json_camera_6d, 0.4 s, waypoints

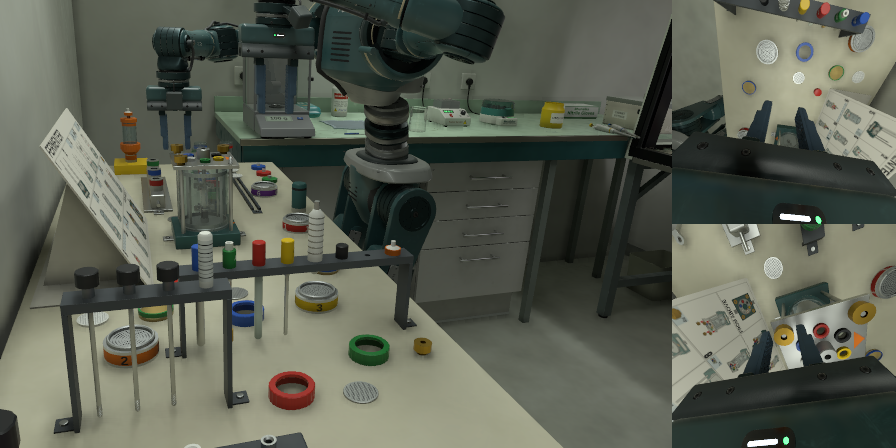R -345 -175 1242, -4 95 32, 97 -5 26, 34. L -97 -189 912, -5 95 31, -96 4 -27, 34. Base. Camera 449, 5 -95 -32
{"right": {"position": [-0.345, -0.175, 1.242], "rotation": [-0.256, -0.321, 0.912, 0.966, -0.045, 0.255], "gripper": 0.034}, "left": {"position": [-0.097, -0.189, 0.912], "rotation": [0.271, 0.310, -0.911, -0.961, 0.041, -0.272], "gripper": 0.034}, "base": [0.000, 0.000, 0.000]}

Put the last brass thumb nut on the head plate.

{"right": {"position": [-0.345, -0.175, 1.242], "rotation": [-0.878, -0.187, 0.441, 0.477, -0.256, 0.841], "gripper": 0.034}, "left": {"position": [-0.097, -0.189, 0.912], "rotation": [0.269, 0.309, -0.912, -0.962, 0.041, -0.270], "gripper": 0.034}, "base": [0.000, 0.000, 0.000]}
